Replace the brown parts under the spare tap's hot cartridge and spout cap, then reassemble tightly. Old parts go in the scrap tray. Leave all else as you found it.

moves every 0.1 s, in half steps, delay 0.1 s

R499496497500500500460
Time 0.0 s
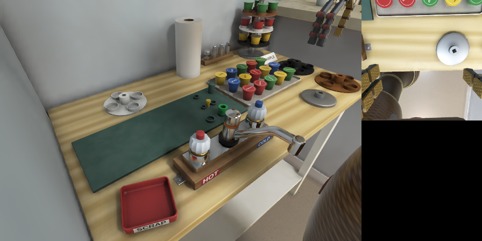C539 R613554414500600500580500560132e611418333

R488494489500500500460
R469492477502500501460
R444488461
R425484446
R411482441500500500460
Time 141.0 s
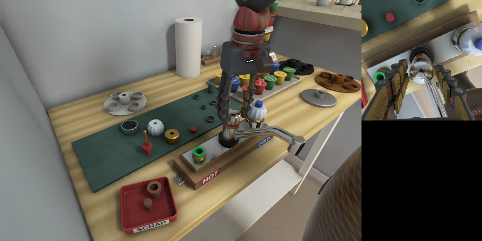C539 R532581357500600500594500534049e576425318

R503498499500390500500
R503498499500390500500
R503496499500390500500
R503496499502388501500
R503496499502388501500
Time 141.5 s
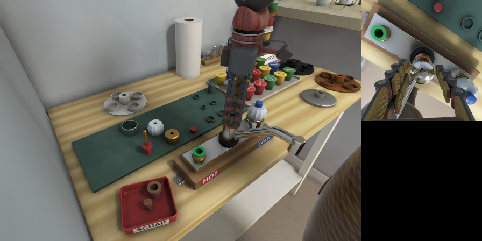C539 R532581357500600499522501597049e576425318

R503498499500390500500
R503498499500390500500
R504498502500390500500
R504496500502390501500
R503496499502396501500
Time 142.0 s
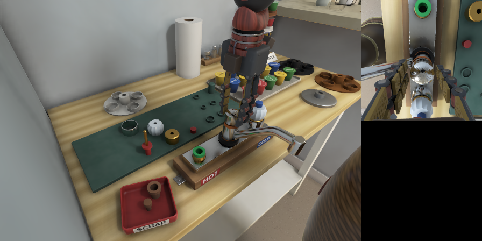C539 R532581358500600500423500564049e576425318

R504496497500434500500
R503496499500474500500
hold
R503498499500500500484
hold
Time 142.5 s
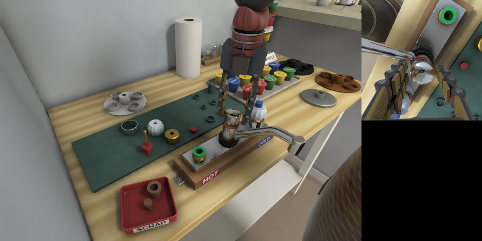C539 R532580357500600500407500538049e576425318

hold
hold
hold
hold
hold
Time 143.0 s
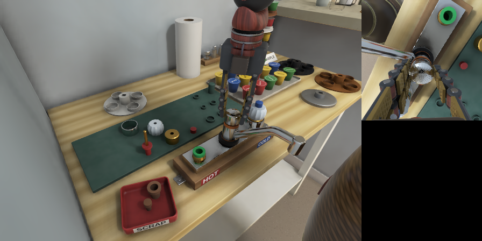C539 R532581357500600500408500538039e576425318

hold
hold
hold
R505496498500506500500
R505496498500536500500
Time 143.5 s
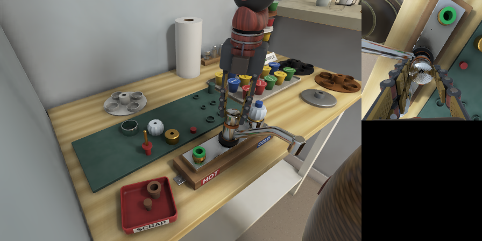C539 R532581357500600500408500538039e576425318

R505498498500568500500
R505498498500584500500
R505498498500588500500
R505498498500590500500
R505498498500590500500
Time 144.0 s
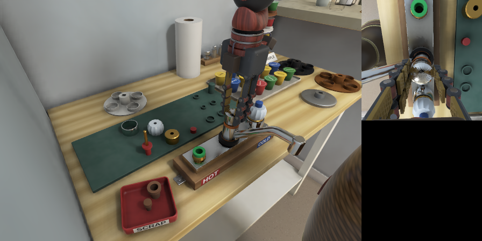C539 R532581358500600500448500586038e576425318

R505498498499588502500
R505498498499588502500
R506498497500582500500
R506498497498570499500
R506498497498554499500
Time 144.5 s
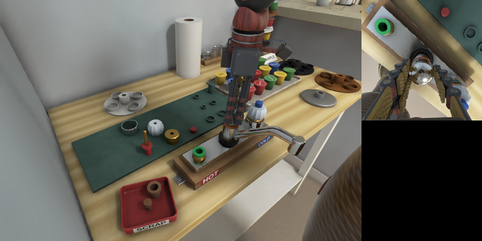C539 R532581358499600500522500598038e576425318

R505498496498538499500
R505498496498526499500
R505498496498518499500
hold
hold
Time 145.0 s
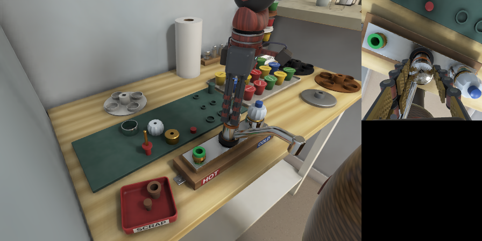C539 R532581358500600500547500588038e576425318

R505498496498544499500
R505498496498588499500
R505498496497608501500
R505498496497608501500
R505498496497610501500
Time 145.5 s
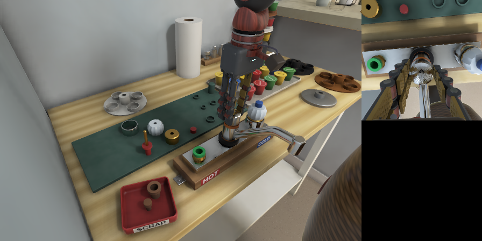C539 R532581358500600501588500547038e576425318

R505498496497610501500
R503498495499610502500
R502498496499608502500
R502498496499608502500
R502498496499610502500
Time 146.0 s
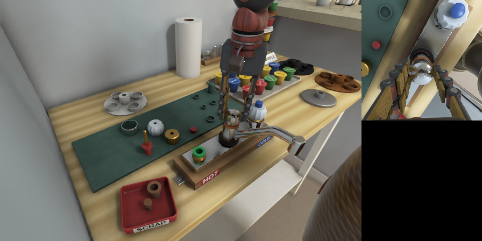C539 R532581358501600500588500453038e576425318

R502498496499610502500
R502498496499610502500
R501498498499610502500
R501498498499606502500
R503498499501594503500
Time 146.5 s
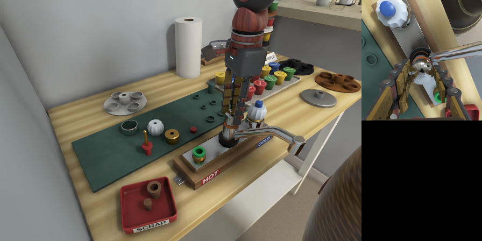C539 R532581358500600500502500400039e576425318

R505498498500578500500
R506498497500558500500
R504498497500542500500
R503498499500528500500
R505498498500520500500
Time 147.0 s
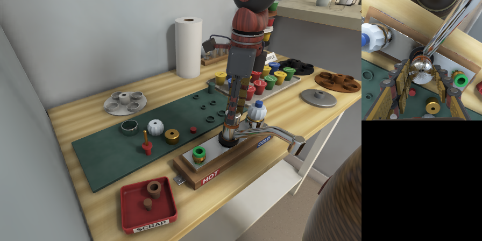C539 R532581358500600500457500410039e576425318

R505498498500512500500
hold
hold
R506498497500504500515
hold
hold
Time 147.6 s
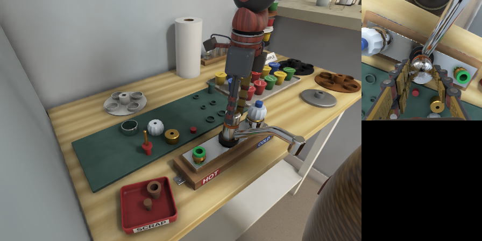C539 R532581358499600500453500412038e576425318

hold
hold
hold
hold
hold
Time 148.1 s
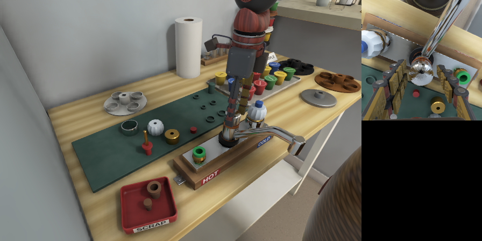C539 R532581357500600500452500412054e576425318

R502486501500490500500
R503464499500474500500
R494454499500450500500
R479460498500424500500
R451474499500406500474
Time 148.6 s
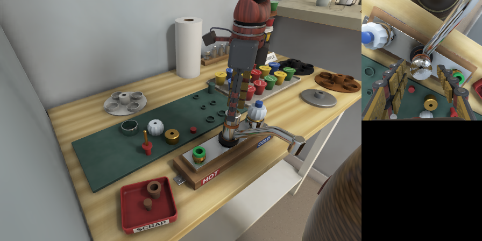C539 R532576357500600500469500405054e579422315

R422490497500400500500
R403504496500400500500
R396510494500400500500
R397512493499400502500
R399512494499400502500
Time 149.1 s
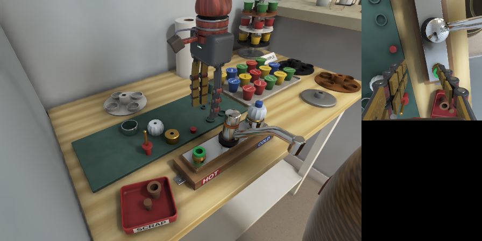C539 R511574357501600500554500416054e567426317

R401510495499402502500
R398512495501402503500
R403516496500400504500
R410518495499400502500
R428520495499400502500
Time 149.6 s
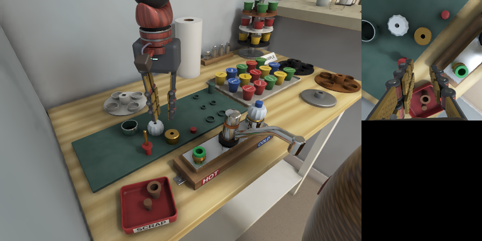C539 R481579355501600500600499500028e547438319

R454522498501400503500
R478516499500422504500
R496506498501460503500
hold
hold
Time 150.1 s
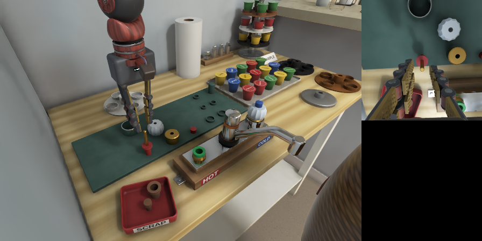C539 R472584355500600500581500559028e542443320

hold
R502518501
R502540501
R504558500
R503556499
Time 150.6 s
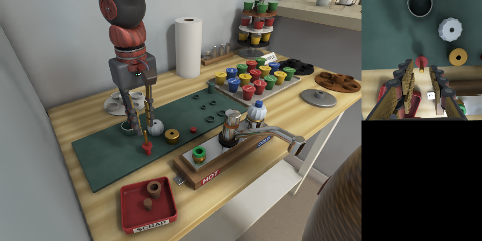C539 R472588355500600500581500559028e540445321

R503544499
R504530497
R505512498
R505502498
hold
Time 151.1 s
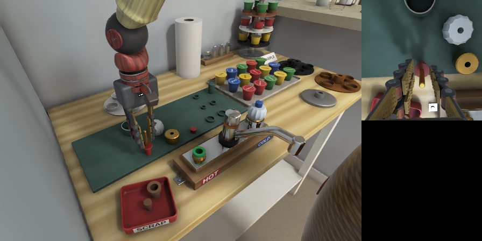C539 R472599355500600500581500559028e536452323

R502496501500500500472
hold
hold
hold
R505496498
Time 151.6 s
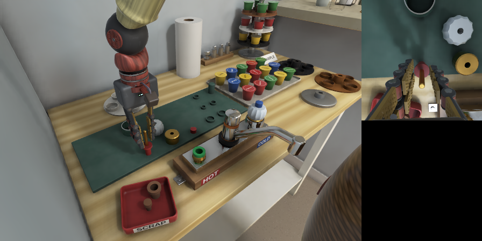C539 R472599355500600500581500559026e536452323

hold
hold
hold
hold
hold
